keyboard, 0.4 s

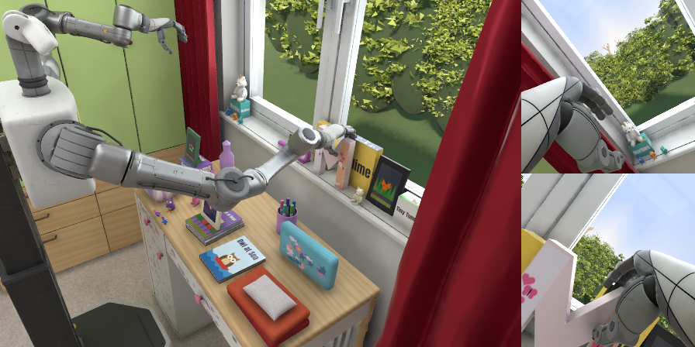R 321 661 1246, 52 77 37, 62 -64 45, 61, tips 12 12 134, 25 90 135, 6 89 135, -11 91 131. L -332 392 1580, 37 87 34, -64 50 -59, 60, tips 12 -13 134, 25 -88 135, 7 -89 135, -11 -89 132. Camera 838, 1 54 84, 100 -3 0

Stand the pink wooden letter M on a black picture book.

R> a8 r1 s6 k3 j5 x14 thumb 1 4 0 index 0 -6 0 middle 0 -6 0 ring 0 -9 0
